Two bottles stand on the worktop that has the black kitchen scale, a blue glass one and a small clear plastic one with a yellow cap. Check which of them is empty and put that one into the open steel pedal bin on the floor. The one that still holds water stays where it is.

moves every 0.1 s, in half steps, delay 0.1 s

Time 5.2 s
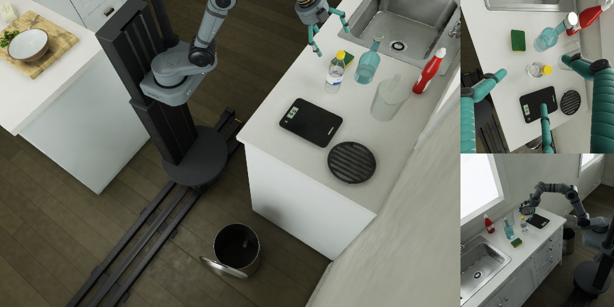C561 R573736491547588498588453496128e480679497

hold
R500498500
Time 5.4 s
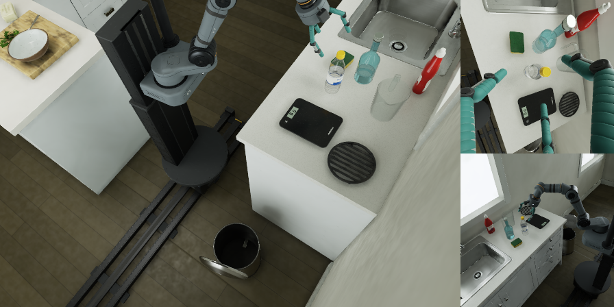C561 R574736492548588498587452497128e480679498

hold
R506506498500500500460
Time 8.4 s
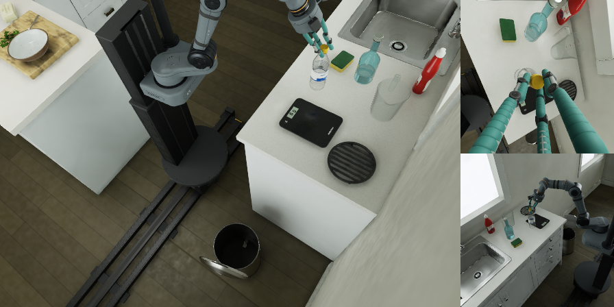C561 R567733477548587495587451491032e473677493

B499488488
B498477476
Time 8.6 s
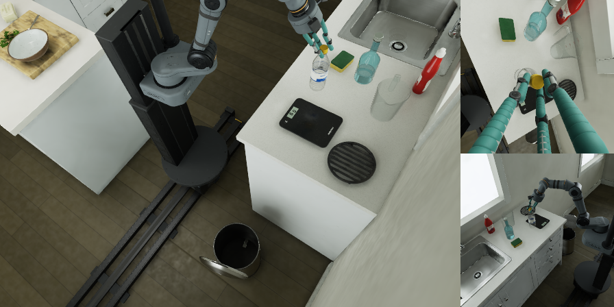C561 R566733476548587494587451490032e473677492

B497465464
B497455453
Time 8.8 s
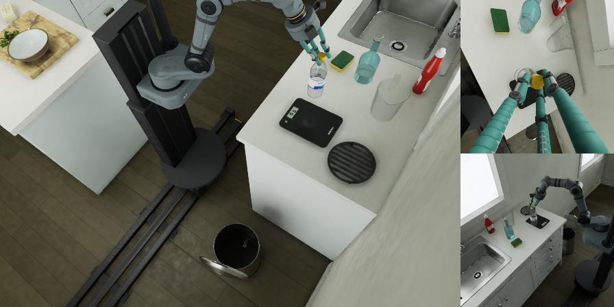C561 R562733464548587492586451486032e470677486

B498446444
B500441438
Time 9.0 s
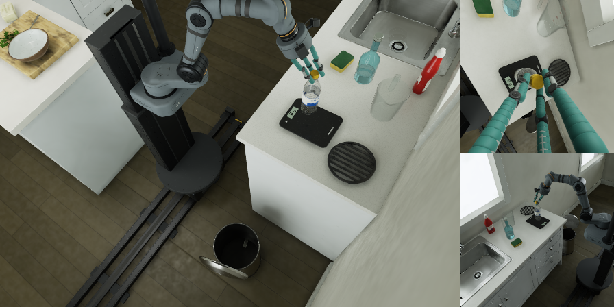C561 R552733442547587488585451480032e463677473

B503439435
B506439434
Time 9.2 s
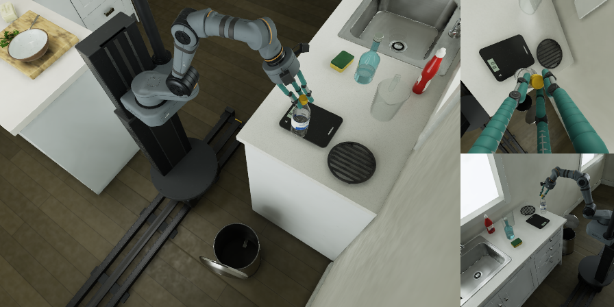C561 R539733415546587484582451471032e454677455

B509442436
B511448440
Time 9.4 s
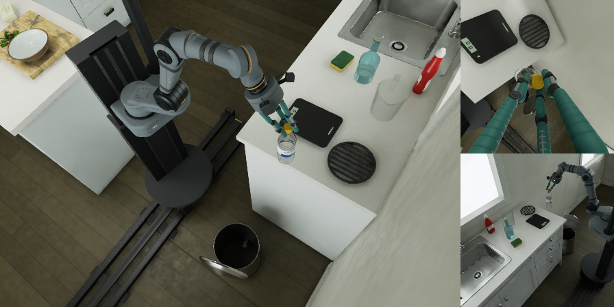C561 R523733387544587480579451463032e443677436

B511455447
B511463456
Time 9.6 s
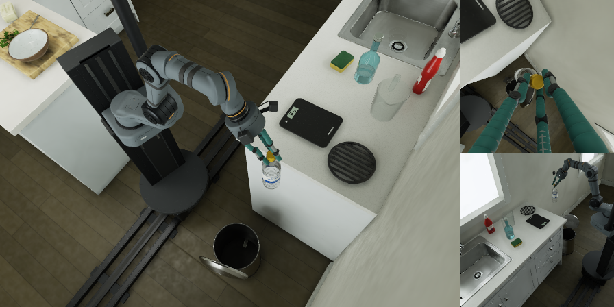C561 R509733364542587476575451456032e432677420

B510473466
B506484478
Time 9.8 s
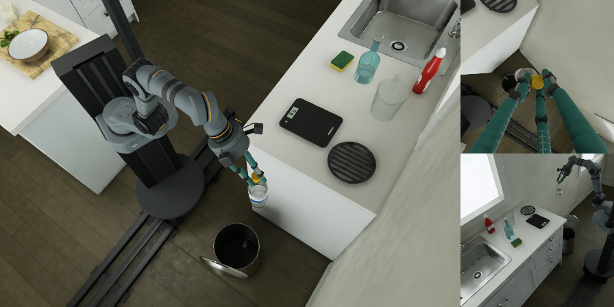C561 R498733349541587473572451451032e424677408

B502493491
hold
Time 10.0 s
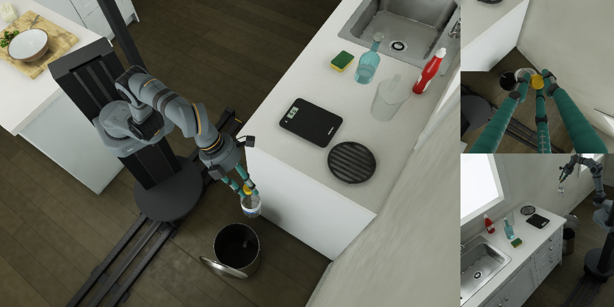C561 R493733342540587472571451449032e420677402

hold
hold
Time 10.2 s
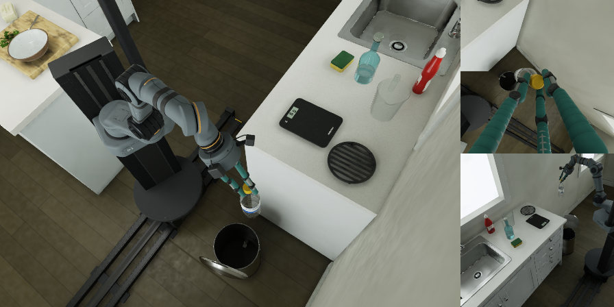C561 R494733344540587472571451449032e420677402

hold
hold
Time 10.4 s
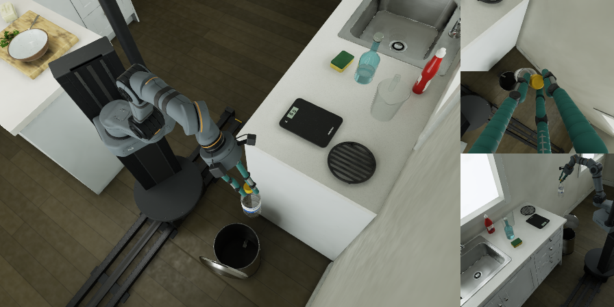C561 R494733343540587472571451449032e420677402

hold
hold
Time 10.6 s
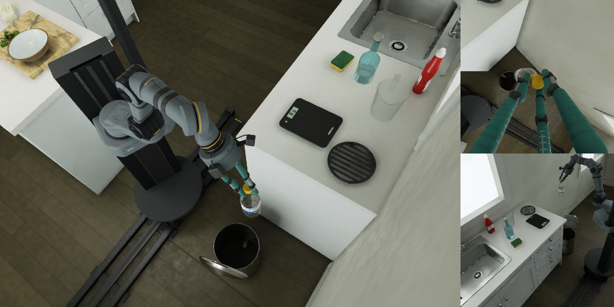C561 R494733343540587472571451449032e420677402

hold
hold
R500504500
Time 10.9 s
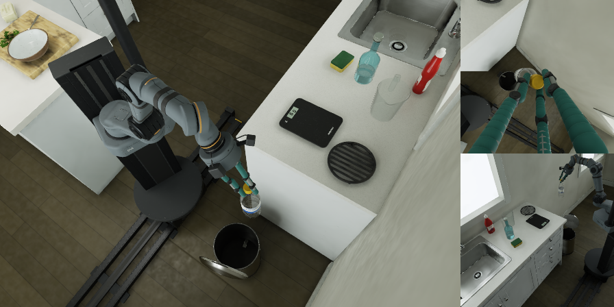C561 R494733343540587472571451449032e420677402

R500514500e500514500
R500524500e500526500
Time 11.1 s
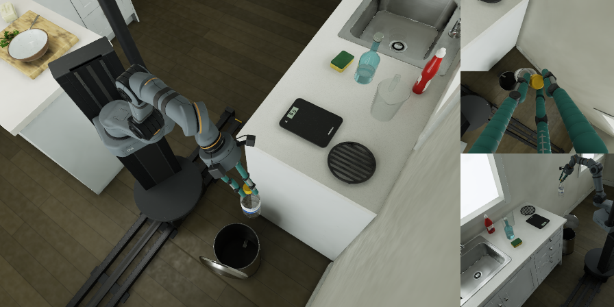C561 R494733343540587472571451449032e420677402

R500532500e500536500
R500540500e500540500
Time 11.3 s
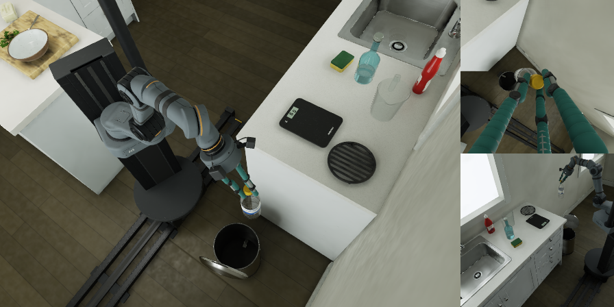C561 R494737343540587472571451449032e420680402

R500550500e500542500
R500550500e498540501
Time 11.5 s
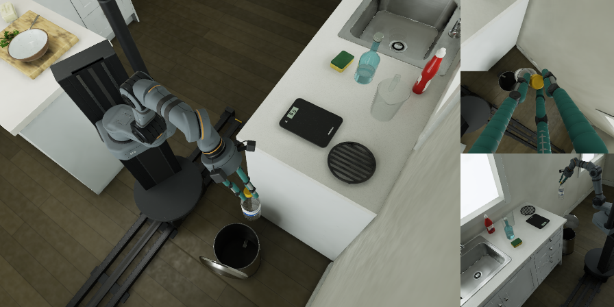C561 R494742343540587472571451449032e420684402

R500544500e500540500
R500540500e500540500
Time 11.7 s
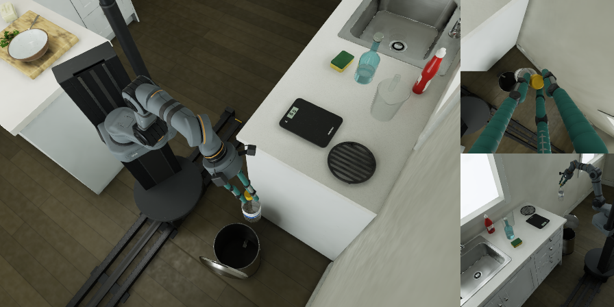C561 R494747343540587472571451449032e420688402

R498540501e500540500
R498540501e499540503
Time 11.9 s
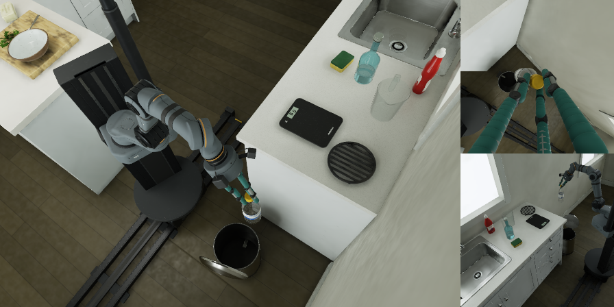C561 R494752343540587472571451449032e420693402

R500538500e500540500
R501540502e500540500
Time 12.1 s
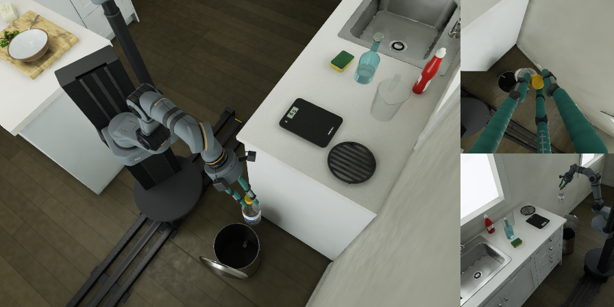C561 R494756343540587472571451449032e420697403

R500540500e500540500
R500540500e500540500
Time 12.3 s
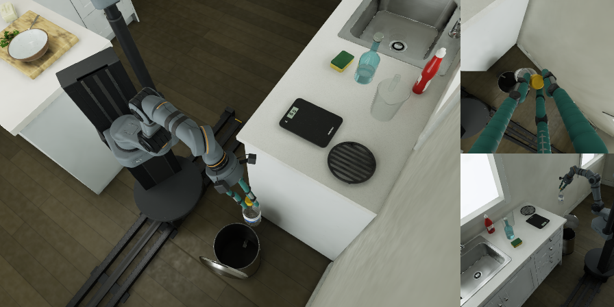C561 R494761343540587472571451449032e420702402

R500538500e500540500
R500538500e500540500
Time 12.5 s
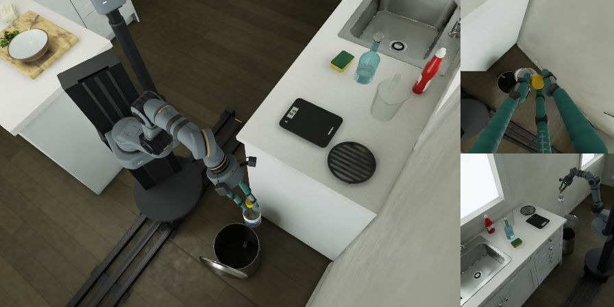C561 R494765343540587472571451449032e420706402

R500540500e500540500
R500540500e500540500
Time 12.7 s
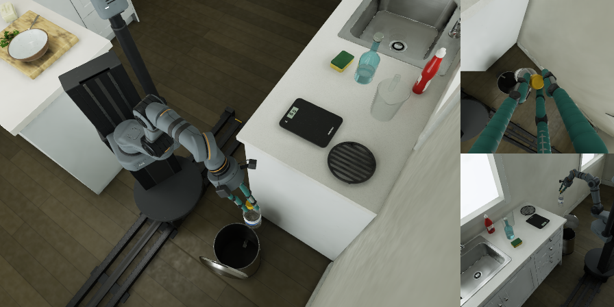C561 R494770343540587472571451449032e420711402

R500538500e500540500
R500538500e500540500
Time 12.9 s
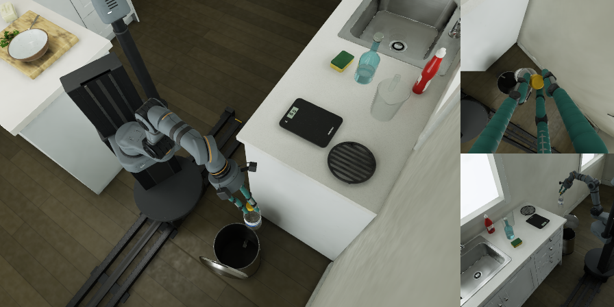C561 R494774343540587472571451449032e420715402

R500540500e500540500
R500540500e500540500
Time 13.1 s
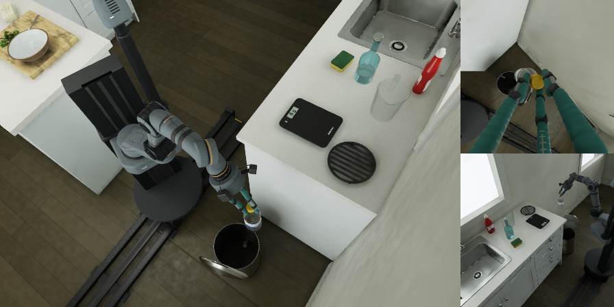C561 R494779343540587472571451449032e420720402

R500540500e500540500
R500534500e500540500
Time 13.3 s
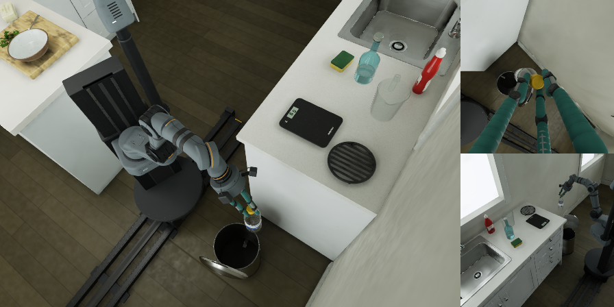C561 R494783343540587472571451449032e420724402

R500526500e501540497
R500516500e501526497
